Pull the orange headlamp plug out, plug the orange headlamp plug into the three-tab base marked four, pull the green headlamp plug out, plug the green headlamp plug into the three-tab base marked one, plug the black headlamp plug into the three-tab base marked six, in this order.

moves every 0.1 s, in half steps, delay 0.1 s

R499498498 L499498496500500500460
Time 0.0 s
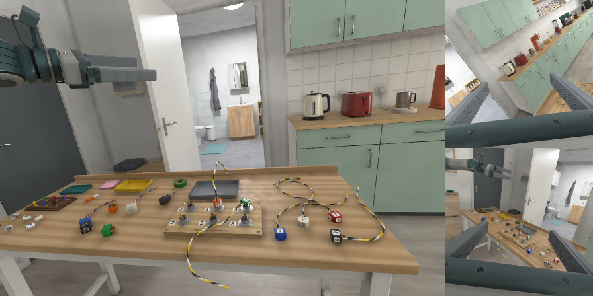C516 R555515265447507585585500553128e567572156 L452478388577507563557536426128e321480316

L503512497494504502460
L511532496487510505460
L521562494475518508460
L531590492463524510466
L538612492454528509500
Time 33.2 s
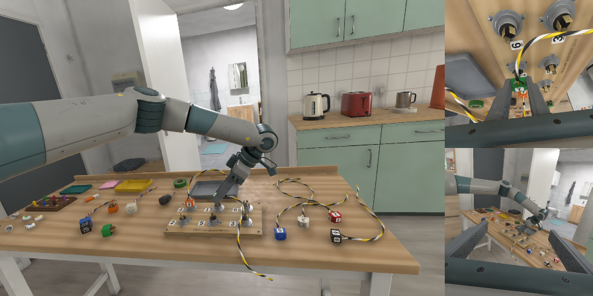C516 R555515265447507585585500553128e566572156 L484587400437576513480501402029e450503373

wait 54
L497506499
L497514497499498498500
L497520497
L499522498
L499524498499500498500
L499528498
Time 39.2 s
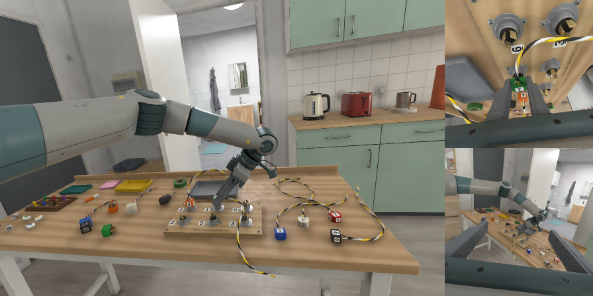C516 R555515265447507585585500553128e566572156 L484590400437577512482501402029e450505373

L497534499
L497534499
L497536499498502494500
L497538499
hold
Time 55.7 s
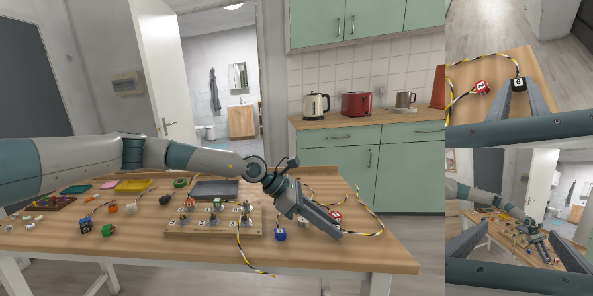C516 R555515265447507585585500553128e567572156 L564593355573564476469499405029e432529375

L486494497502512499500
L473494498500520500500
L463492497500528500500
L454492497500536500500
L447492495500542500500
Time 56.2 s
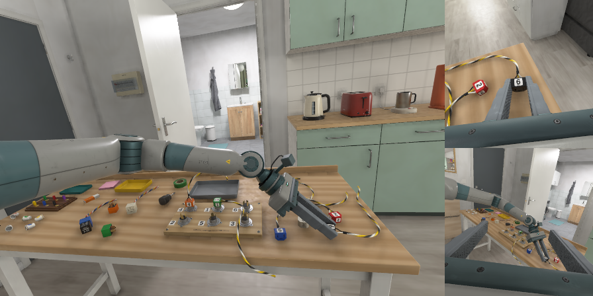C516 R555515265447507585585500553128e567572156 L560592355569564468458500409029e430530375

L440494494500548500500e494516496
L435496493500552500500
L440504494499550498500
L448516494499542498500
L466526496500528500500
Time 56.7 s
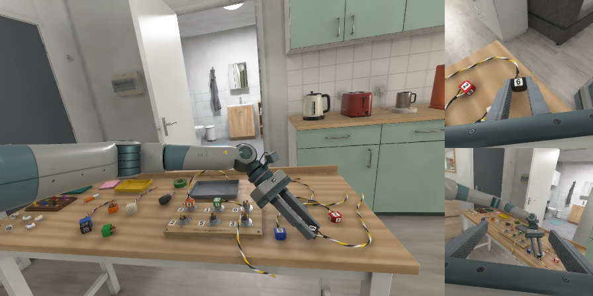C516 R555515265447507585585500553128e567572156 L548592354555564447431500428029e428534375

L482530498
L490524497
hold
hold
hold
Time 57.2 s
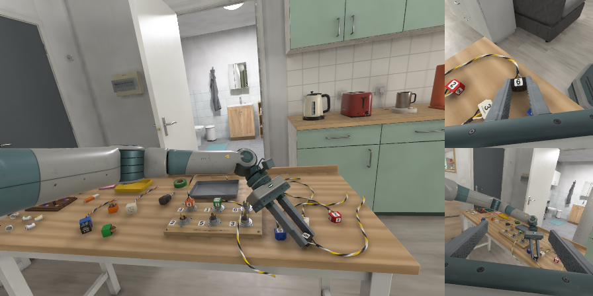C516 R555515265447507585585500553128e567572156 L545597354550564442424500435029e429537373

hold
hold
hold
hold
hold
hold
hold
hold
hold
L499498498
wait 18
L499498498500500500525
hold
hold
hold
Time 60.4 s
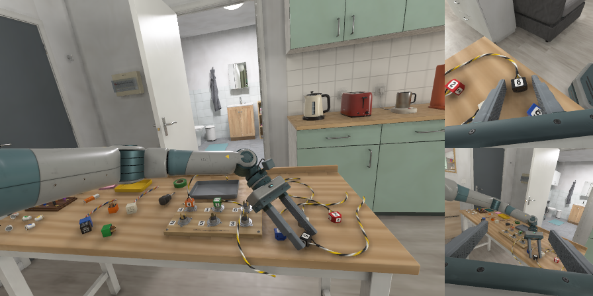C516 R555515265447507585585500553128e567572156 L545597354550565442424500435054e429537373

hold
L497492499507500506500
L497488499515500511500
L497488499527498524500
L497494499537498535500
L498496501545498543500
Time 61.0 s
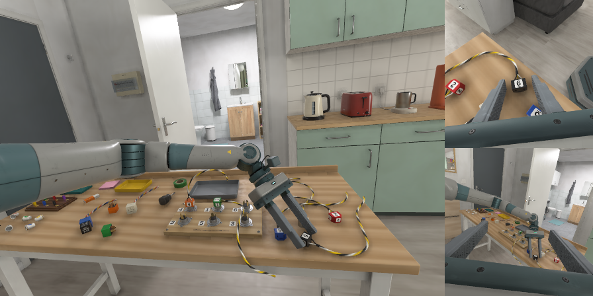C516 R555515265447507585585500553128e567572156 L544596354544574449425499434054e431533374

L497498503551498547500
L496498506551498549500
L496498506553498548500e605426476
L493498505552498546500
L493498505552498546500
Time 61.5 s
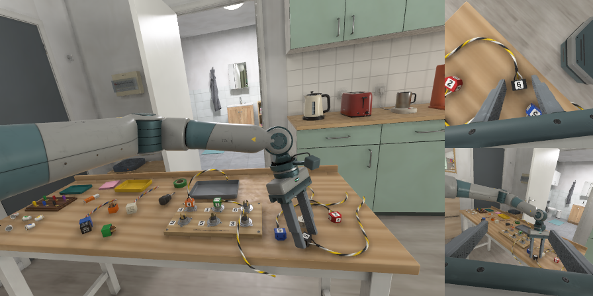C516 R555515265447507585585500553128e567572156 L544597354516596479426498433054e447518373

L493496505551496547500
L495496504551496549500
L495496504551498549500
L494494502551498549500
L494494502551498547500
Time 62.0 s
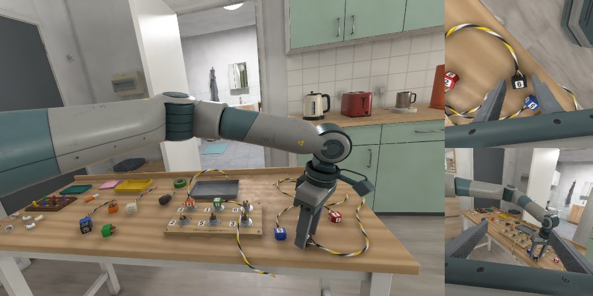C516 R555515265447507585585500553128e567572156 L543597356483597515428498430054e471508362

L494494502551498547500
L494494502546498542500
L496494500540498536500
L496496500531498529500
L496498500523500521500
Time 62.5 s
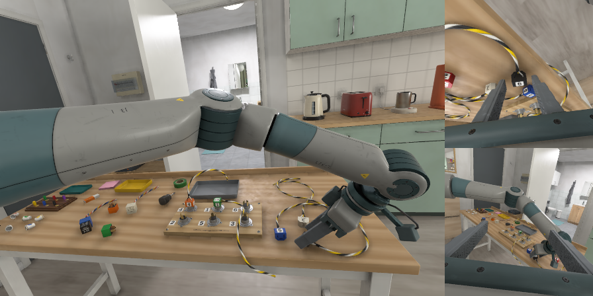C516 R555515265447507585585500553128e567572156 L543596356455578544430500429054e494510344

L496498500
L496498500507500506500
hold
hold
hold
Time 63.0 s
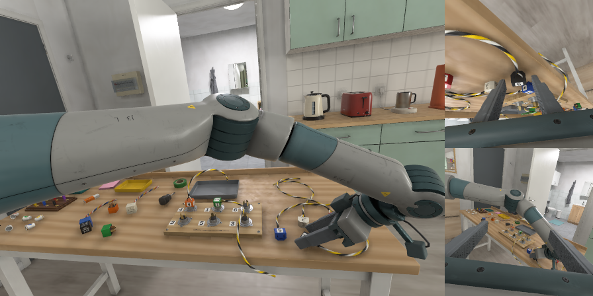C516 R555515265447507585585500553128e567572156 L542596356449571549430500428054e499513337

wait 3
L496498501
hold
hold
L496504501500504500500
L496508501500506500484
L494508502
hold
L496502500
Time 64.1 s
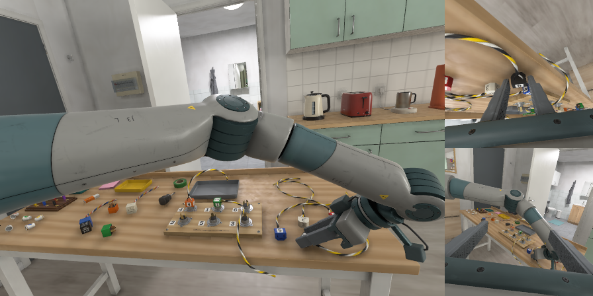C516 R555515265447507585585500553128e567572156 L542597357450571551429500430038e499513337

hold
L497498499499500498462
hold
hold
hold
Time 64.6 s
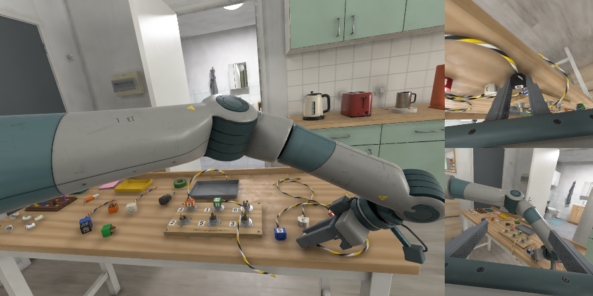C516 R555515265447507585585500553128e567572156 L542597356451571551428500430029e499513337

L498498501500500500500
L498490501
L497480499
L496460500
L496444500
L496452501
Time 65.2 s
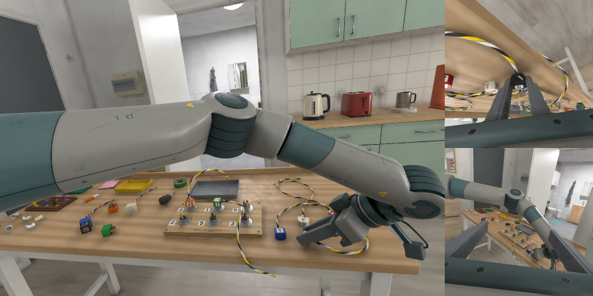C516 R555515265447507585585500553128e567572156 L542595356451571551428500430029e499512338

hold
hold
hold
L497496499
hold
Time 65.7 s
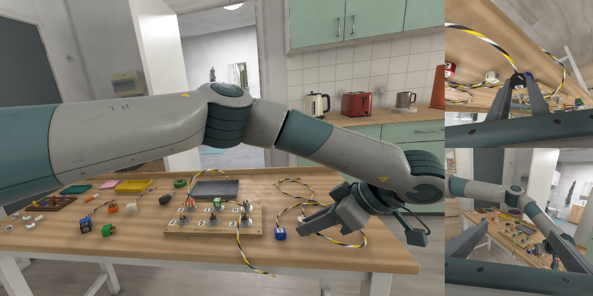C516 R555515265447507585585500553128e567572156 L542589357451571551428500430029e498508339

hold
hold
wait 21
L496494501
L494472502500496496500
L490448508500492489500e481454518
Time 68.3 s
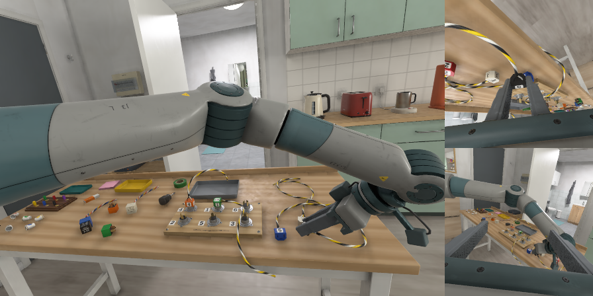C516 R555515265447507585585500553128e567572156 L542588357451571551428500430029e498508339

L479426519499482475500e457422543
L471418531500472461500e432408561
L463424538498464451500e408414577
L460436541499462447500
L461448543498460445500
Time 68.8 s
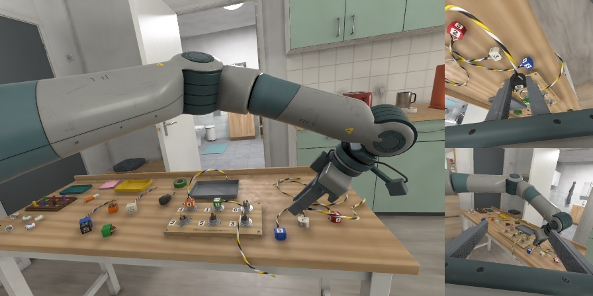C516 R555515265447507585585500553128e566572156 L538574362461581544442515420029e487493349

L461456543498460445500
L461462543497458443500
L459468544499458442500
L459474544499458442500e368506562
L461478543500460444500
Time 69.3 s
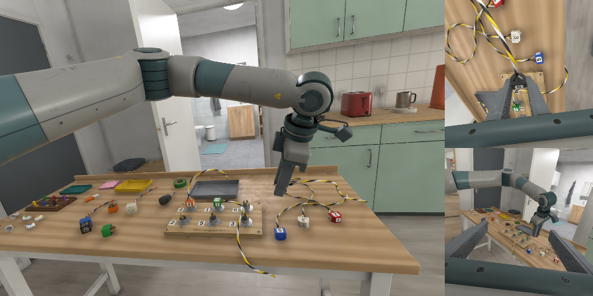C516 R555515265447507585585500553128e566572156 L530566371486593535478531408029e462484365

L462482545500460444500
L462486545500460444500
L462492545499460442500
L459496544499460442500
L459504544499460442500
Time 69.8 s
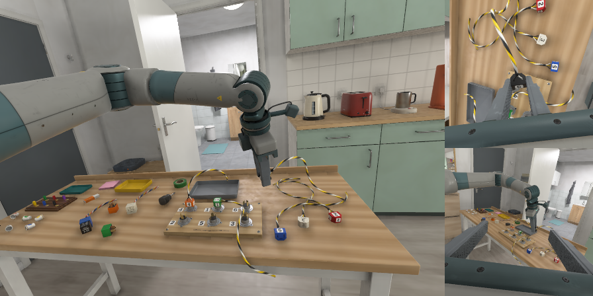C516 R555515265447507585585500553128e567572156 L522563381514593534519532407029e433488375

L462510545499460442500
L462520545499460442500
L462530545500460444500
L464548544500460444500
L465568542501462448500
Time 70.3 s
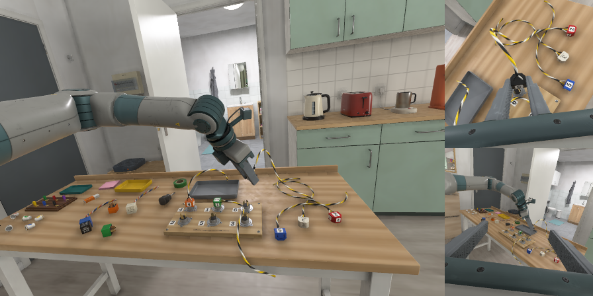C516 R555515265447507585585500553128e567572156 L515568390539582541555515418029e407499378

L471582531501472459500e444556494
L479586519502480471500
L488574509500490485500
L494558502
L496534500
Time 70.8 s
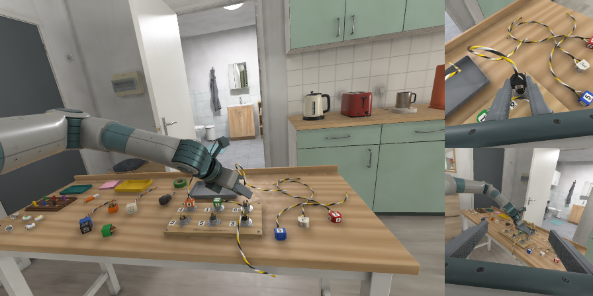C516 R555515265447507585585500553128e567572156 L510584396550572549570500429029e396510377

L497516497
hold
hold
L499498498
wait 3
L501498497
hold
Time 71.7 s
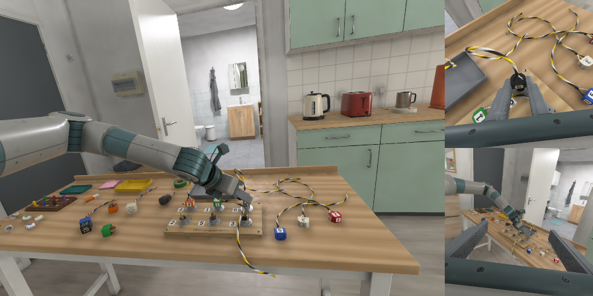C516 R555515265447507585585500553128e567572156 L510587396550571549570500429029e397512377

hold
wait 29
L499498498501498497500
L499502496503498497500
L499506496
L499510496
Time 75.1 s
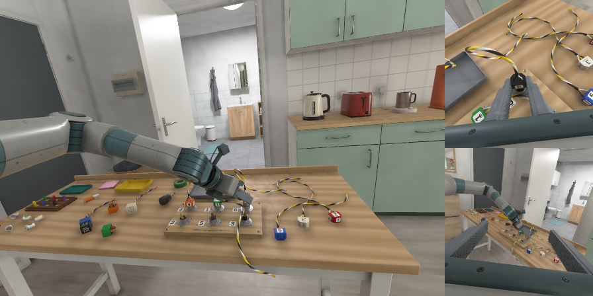C516 R555515265447507585585500553128e567572156 L510588396550571550571500429029e397513377

L499514498
L499518498
L499524498
L499530498498500501500
L499538498497500503500
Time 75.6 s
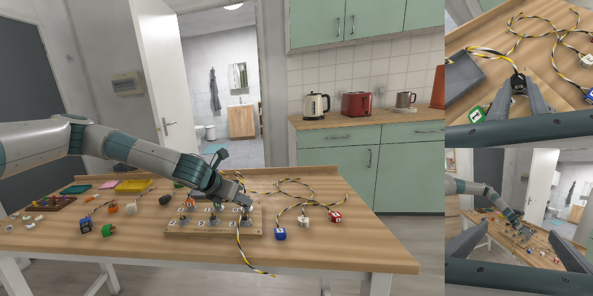C516 R555514265447507585585500553128e567572156 L510590396551570551571500429029e397514377

L499540498e516508502
L499542498e522508502
L499544498
hold
hold
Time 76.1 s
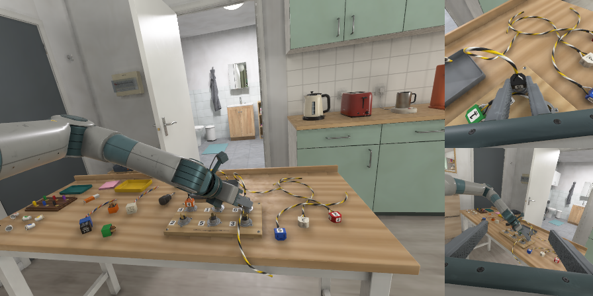C516 R555514264447507585585500553128e566572156 L510592396551568552571501429029e398515377

hold
L499520498
L499504498495500504500
L499496498
L499490498498500501500
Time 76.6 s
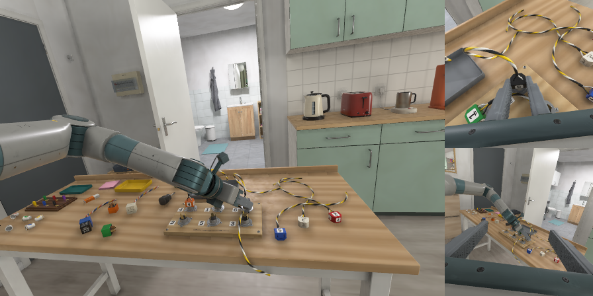C516 R555515265447507585585500553128e566572156 L510592396551569552571501429029e398515377

hold
L502488499
hold
hold
L502488499501500497500
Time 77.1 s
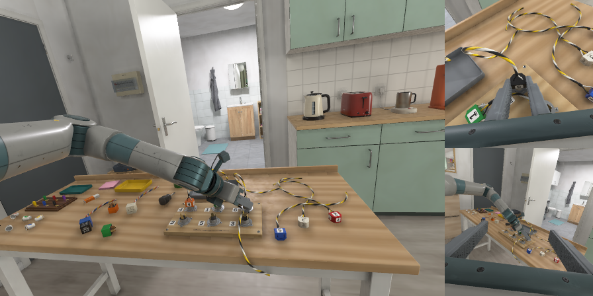C516 R555514265447507585585500553128e567572156 L510592396550571550571501429029e398515377

hold
hold
hold
hold
hold
hold
hold
hold
L499488498
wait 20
L499490498
L499494498
L500496500501500497519
L500498500
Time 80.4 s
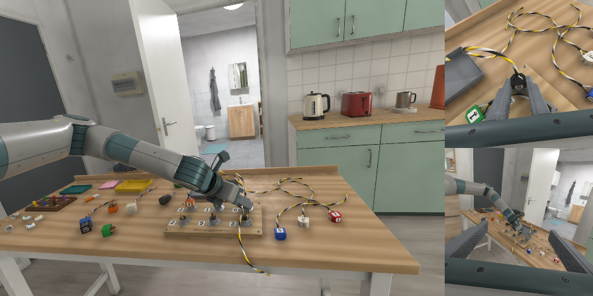C516 R555515265447507585585500553128e567572156 L510592396550571550570500429034e398514377

L497504497
hold
L496498495
L489482487
L480462478
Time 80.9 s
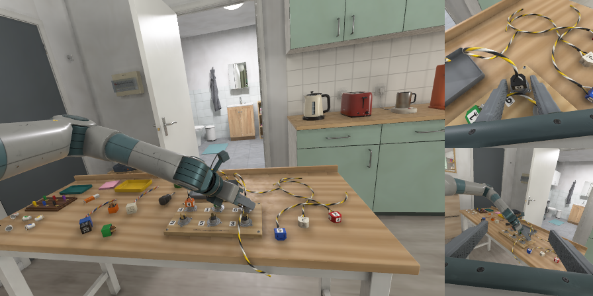C516 R555515265447507585585500553128e566572156 L510592396551570550570500429048e398515377

L468434467e468474495
L458412458e460468492
L455398455e453464490
L457396457
L464404463
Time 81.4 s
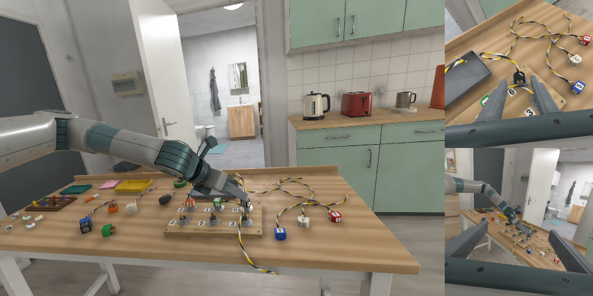C516 R555514265447507585585500553128e567572156 L503577389551570550570500429048e390510376

L471416469
L477434475
L484452481
L489470489
hold
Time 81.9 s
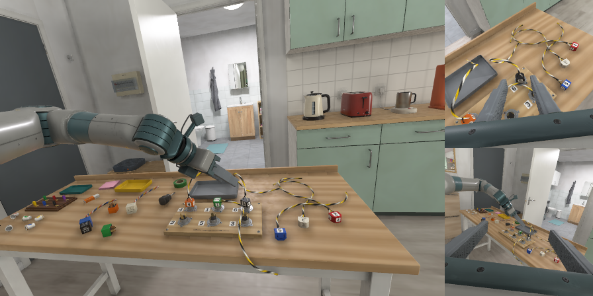C516 R555515265447507585585500553128e566572156 L498562383551570550570500429048e383506374

hold
hold
hold
hold
hold
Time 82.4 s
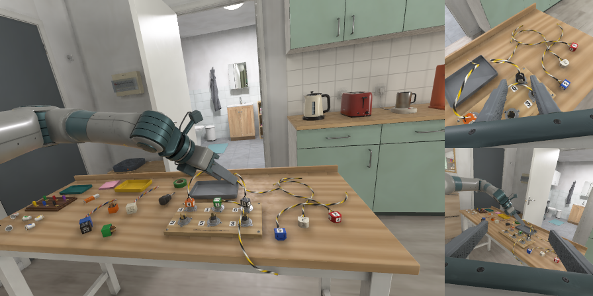C516 R555515265447507585585500553128e566572156 L497561383551570550571500429048e382505374

hold
hold
hold
hold
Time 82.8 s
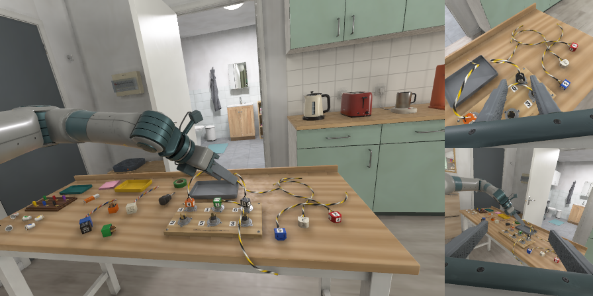C516 R555515265447507585585500553128e566572156 L497561383551570550571500429048e382505374

hold
hold
hold
hold
hold
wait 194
done
